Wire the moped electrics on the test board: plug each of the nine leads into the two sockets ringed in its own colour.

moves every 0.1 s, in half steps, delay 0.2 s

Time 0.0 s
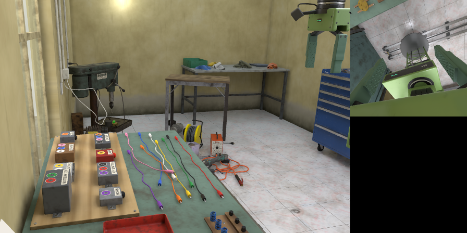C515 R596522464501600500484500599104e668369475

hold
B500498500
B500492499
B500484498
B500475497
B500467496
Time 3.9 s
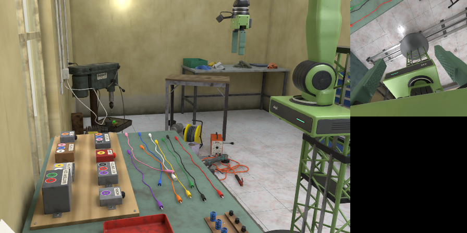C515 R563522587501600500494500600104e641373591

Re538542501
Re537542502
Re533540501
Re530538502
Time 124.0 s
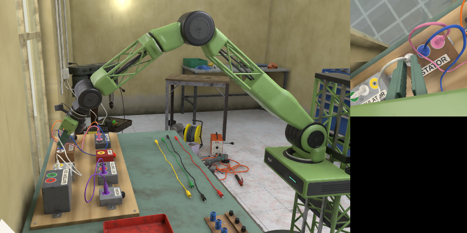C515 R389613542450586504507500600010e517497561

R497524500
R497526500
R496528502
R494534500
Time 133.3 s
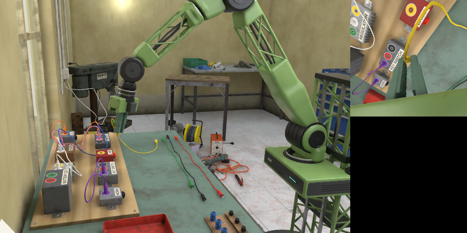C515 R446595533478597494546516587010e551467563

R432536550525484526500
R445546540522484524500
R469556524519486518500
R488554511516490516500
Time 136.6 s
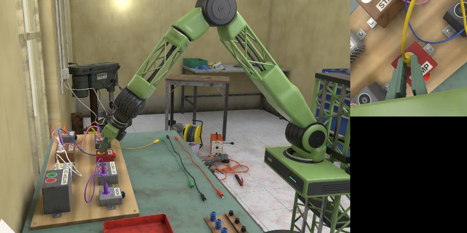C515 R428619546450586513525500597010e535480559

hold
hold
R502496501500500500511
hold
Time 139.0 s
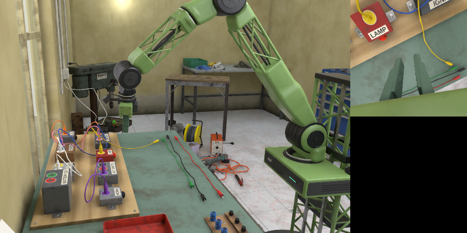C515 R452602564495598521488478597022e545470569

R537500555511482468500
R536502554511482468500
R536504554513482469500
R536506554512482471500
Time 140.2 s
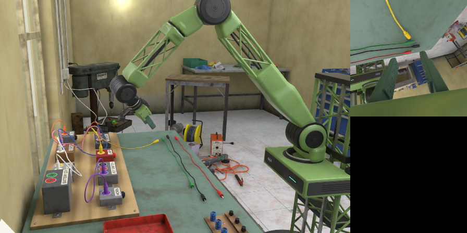C515 R475606598542574552436483575045e532479576

R522536539512482471500
R515540526512484473500
R507540514509486476500
R502532504506490484500
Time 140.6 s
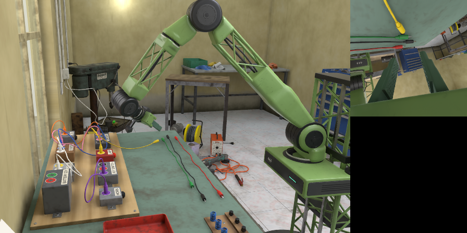C515 R481612608549559564424494565045e525486576

R500524503
R502512501501498498500
R500504500
hold
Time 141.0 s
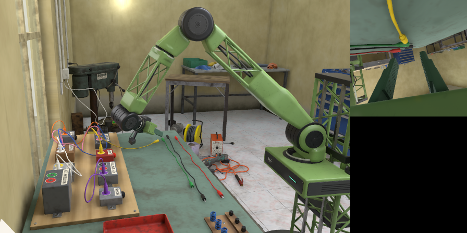C515 R482619610551550570419500559044e518494574

hold
hold
hold
hold
hold
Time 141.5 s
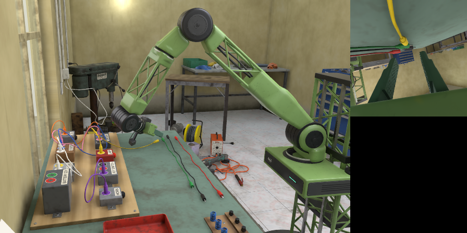C515 R482619610551550570419500558045e518494574

R500498500
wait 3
R499520502500500500480
R499540502
R499544502
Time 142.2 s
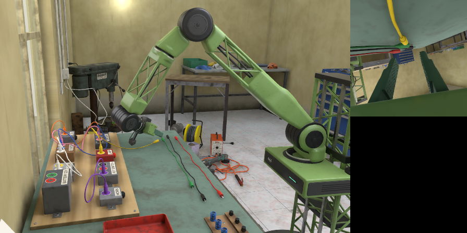C515 R482619610551550570419500558045e518494574

R502532501
R500518500
R500510500
hold
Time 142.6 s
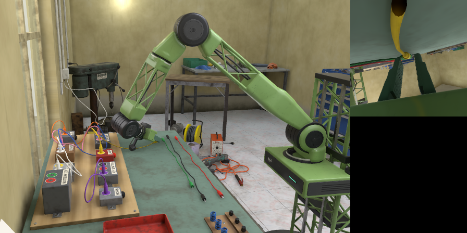C515 R482627610551550570419500558024e514499574

hold
R500504500500502500490
R500504500500502500490
R500504500499500502476
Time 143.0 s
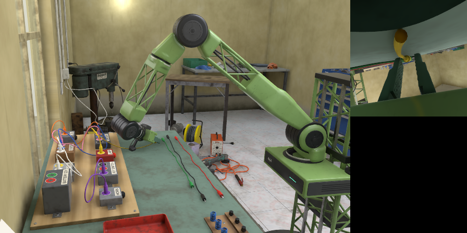C515 R482628610551550570419500559024e513500574

hold
hold
hold
R498492499
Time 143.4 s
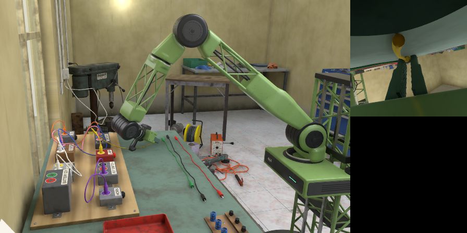C515 R482628610551550570419500559010e513500574

R498474499497500503500
R494454492492500506500
R483438480485502511500
R465434460482502516500
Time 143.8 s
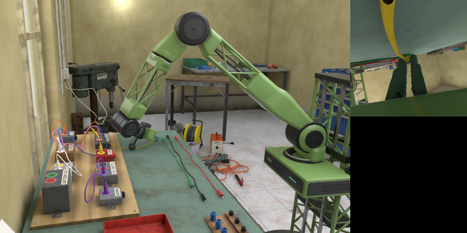C515 R482624610550552569419500559010e515498574

R449438442478502520500
R438446430474502522500
R433456428472504524500
R431462424471504525500
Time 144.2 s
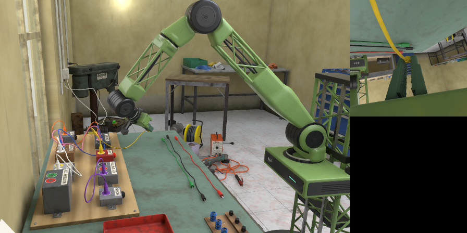C515 R473611600544567560420499560010e525487574

R429468420472502524500
R427472418472502524500
R425476419472502524500
R425480419472502524500
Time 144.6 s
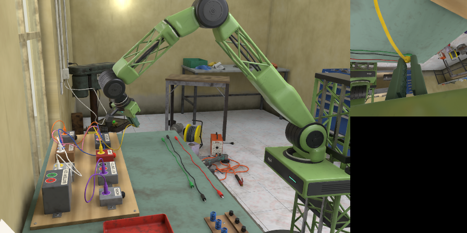C515 R458603583531584543422497562010e531481572

R424484416471504525500
R423486415471504525500
R423488415471502525500
R423492415472502524500
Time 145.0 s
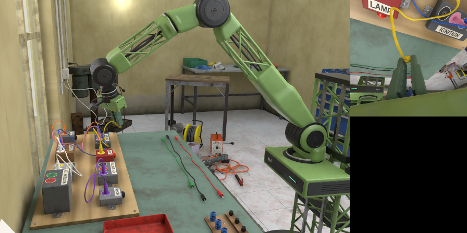C515 R442598566516596524424497565010e531481569

R423494415472502524500
R421496413471502525500
R421498413471502525500
R421506413469504524500
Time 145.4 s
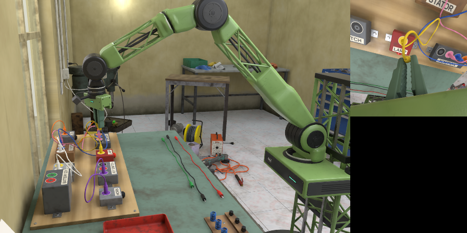C515 R426596547500600504425497566010e529484566

R421512413469504524500
R423518415471502525500
R423530417471502525500
R437548432474504522500
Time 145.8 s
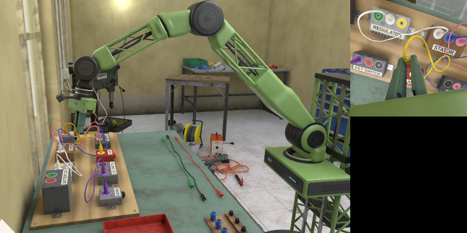C515 R409596529483597483427499569010e525489563

R458562454478502520500
R477564475483502517500
R491556492489502509500
R500538500495500503500
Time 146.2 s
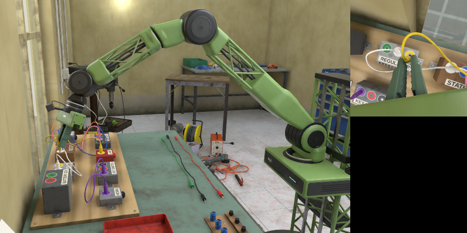C515 R398607516468589468428500570010e519496560

R502516501
hold
hold
hold
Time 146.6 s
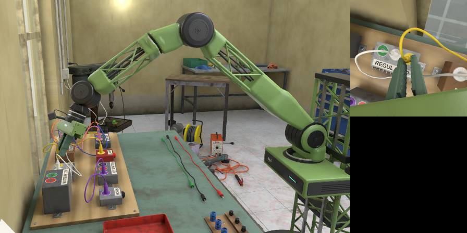C515 R397613515465587464429500570010e516499560

hold
R500508497499500502500
R501516496
R501520496
R501516498
R500516500
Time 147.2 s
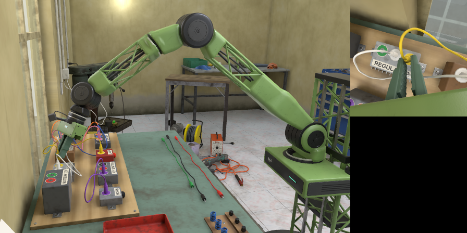C515 R397615515465586464429500570010e516499560

R498518499
R497522497
R497524497
R495528496
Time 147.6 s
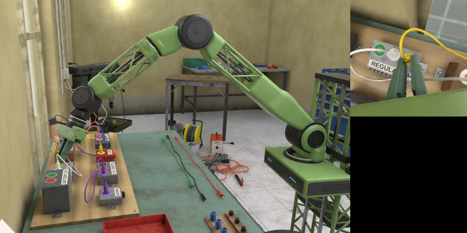C515 R398618515465586464429500570010e515501560

R495530496
R495528496
R497526497
R498514499
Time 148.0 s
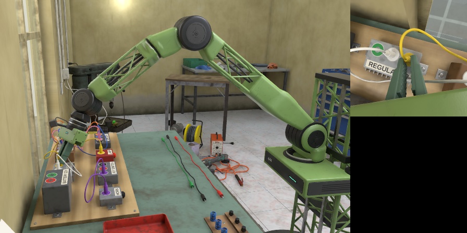C515 R397620515464586463429500570010e514502560

R500502500
R500498500
hold
R500498500498500499500
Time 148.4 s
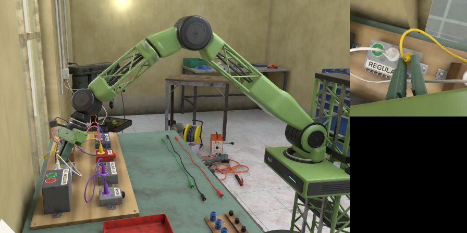C515 R397620515464586464429500570010e514501560

hold
hold
R500498500500500500511
hold
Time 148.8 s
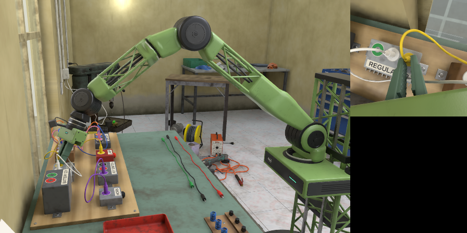C515 R397620515465586463429501570010e514502560

hold
hold
R500500500
R505492504
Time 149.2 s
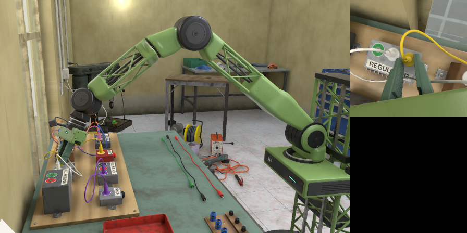C515 R397619515465586463429501570021e514502560

R508480509
R514464514502500501500
R520456522506498500500
R534448537511496496500
R545448549518492494500
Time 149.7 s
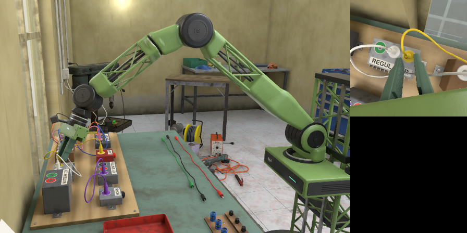C515 R399615516465586464429500570021e517498561

R555456562525486492500
R564468570530484492500
R569476576533484491500
R571480578536482491500
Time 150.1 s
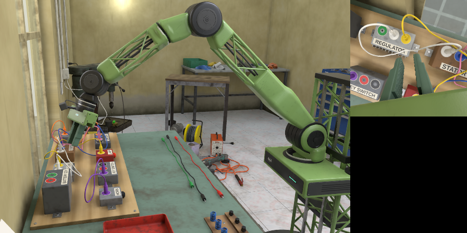C515 R408605526470591473424494565021e525488565

R569486579536482488500
R569490579536482488500
R569492579535484490500
R569494579536484491500
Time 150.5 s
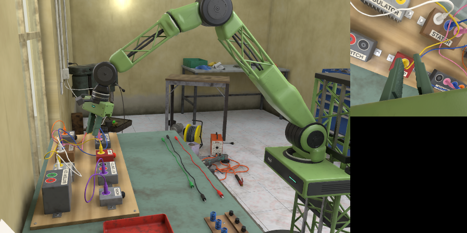C515 R423600543478597493416485552021e534479568

R569496579536482491500
R569496579536482488500
R569498579536484488500
R569502579536484491500
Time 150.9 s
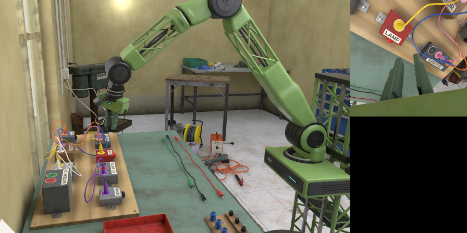C515 R438599560483597515409479536021e542472570

R569504579536482491500
R568504578535482490523
R568508578535484490500
R568510578535484490500
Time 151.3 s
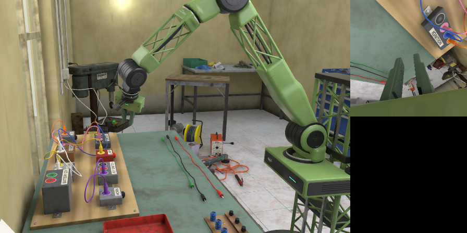C515 R452598577486592537404478519021e549467571

R568512578535482490500
R566516576537482490500
R565522575537484490500
R565528572535484490500
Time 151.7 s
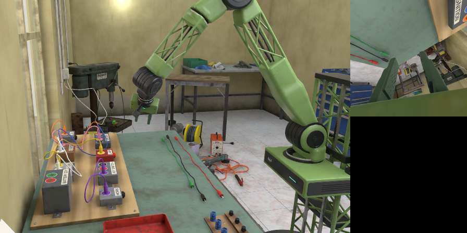C515 R467600594486581557402482501044e553464573

R563538571535482490500
R557546563535482490500
R540556546530486492500
R527560530526488493500
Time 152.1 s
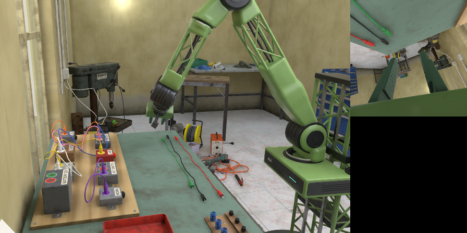C515 R480606610482565574402490484044e551465573

R513552513517492496500
R505538504510496498500
R502520501
hold
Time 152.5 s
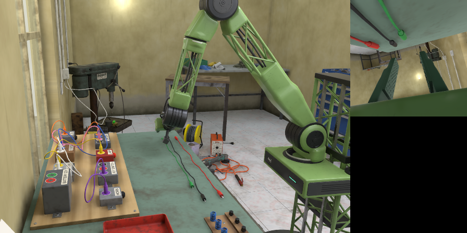C515 R486618617477551583403499474044e538475571

hold
hold
R496518502500500500480
R496532505
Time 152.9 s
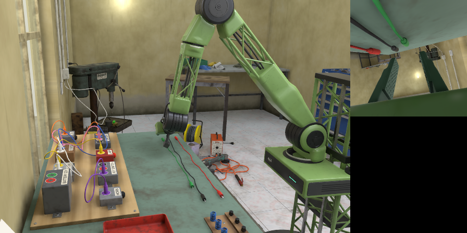C515 R487620617477550584404500474044e535478570

R496538502
R500528500498500499500
R500520500
R502510501
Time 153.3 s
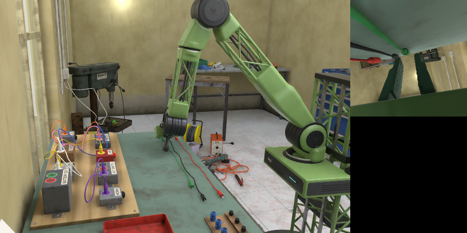C515 R486625618477550584403500474024e530482570

R500504500
hold
R500504500500500500476
hold
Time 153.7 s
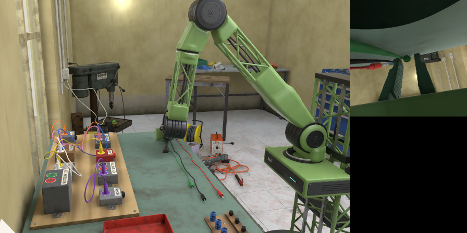C515 R486628618477550583404500474024e529484570

hold
hold
hold
hold
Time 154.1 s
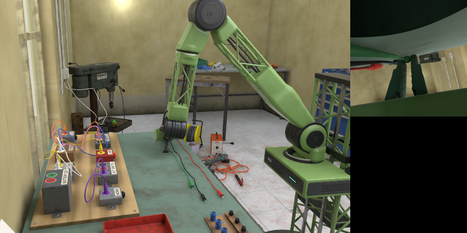C515 R486628618477550584404500474011e528484570

R500492500
R500476500497502500500
R495454491493504502500
R488440474486508504500
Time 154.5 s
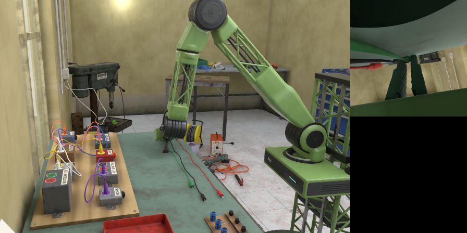C515 R486627618477550583403500474010e529484570

R477436452481510505500
R467440433476512506500
R459446421474514507500
R457452417472514508500
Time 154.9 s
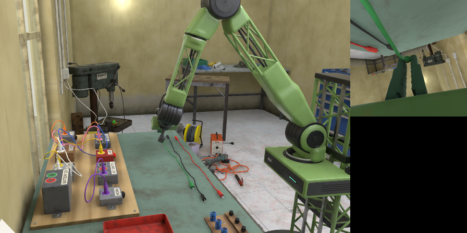C515 R482614610481559579402495480010e540473570

R455460413472512508500
R454464412472512508500
R454468409474514507500
R454468409474514507500
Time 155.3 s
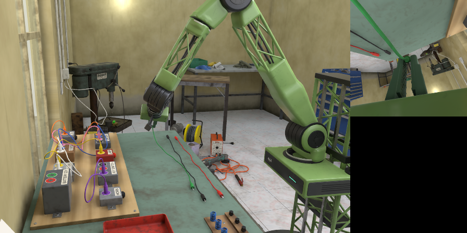C515 R473604592485573567401486492010e550467567

R454470409472514508500
R454472409472512508500
R452474408472512508500
R451476406474514507500
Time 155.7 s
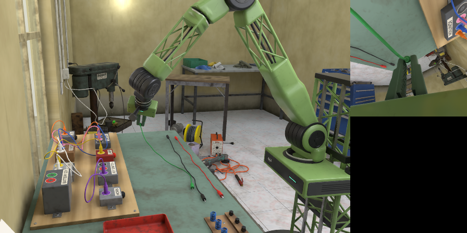C515 R463598572487584553402481506010e553466563

R452478405472514505500
R452482405471514507500
R451482406472514508500
R451482406472512508500
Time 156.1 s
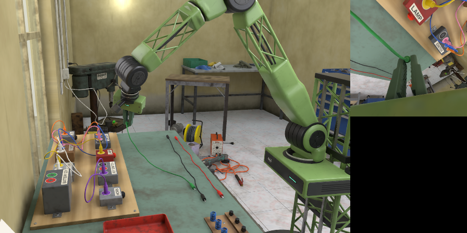C515 R453592551488592536404479520010e551467559

R449484405472512508500
R452484405472514508500
R450488404472514508500
R449488405472514508500
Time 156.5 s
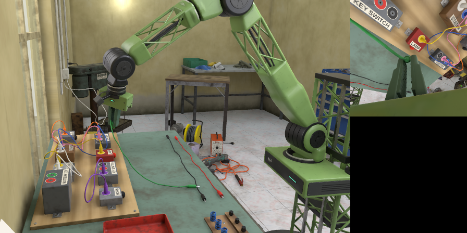C515 R442588531485597519408479534010e548471555

R449490405474514507500
R449492402474514507500
R449494402472514508500
R448496404472514508500
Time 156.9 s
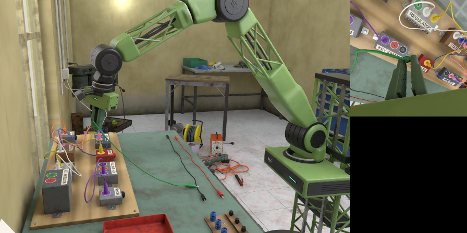C515 R432585509481598501413483547010e543476549

R448500404472514508500
R449504402472514508500
R450512404472514508500
R449522405472514508500
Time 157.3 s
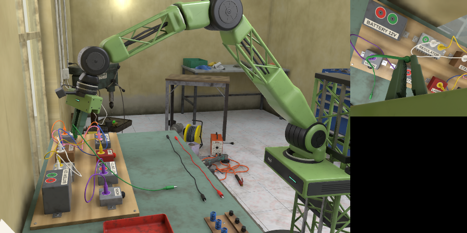C515 R421584488475596484420489558010e537483543

R456536419474514507500
R471556444476512506500
R483562473482508506500
R494552492491506505500
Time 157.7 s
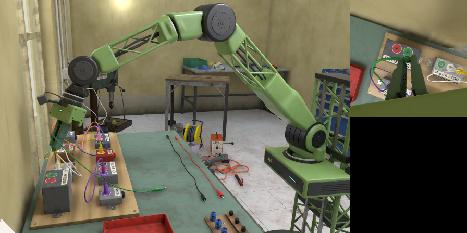C515 R411589469468590469426497568010e531492536

R499534502496502502500
R502516501
hold
hold
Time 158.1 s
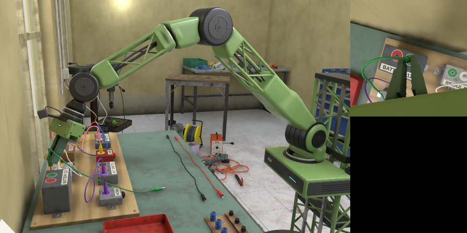C515 R410598467465586464429500570010e528496535

hold
hold
R502510501
R503518500
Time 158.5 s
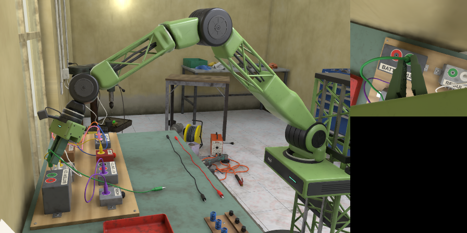C515 R410598467465586464428500570010e528496535

R501520498
R500516500
R500516500
R500518500
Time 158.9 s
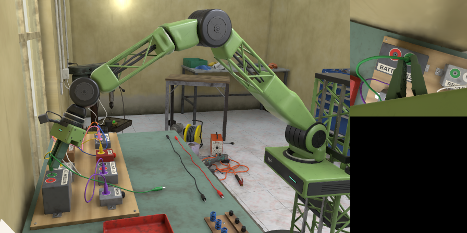C515 R410602467465587464428500570010e527497534

R498522499
R497528497
R497530497
R497536497
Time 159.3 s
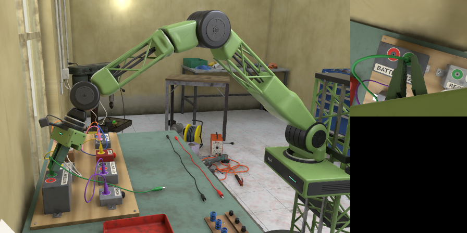C515 R410604467465586464428500570010e526498534

hold
hold
R500512500
R502500501
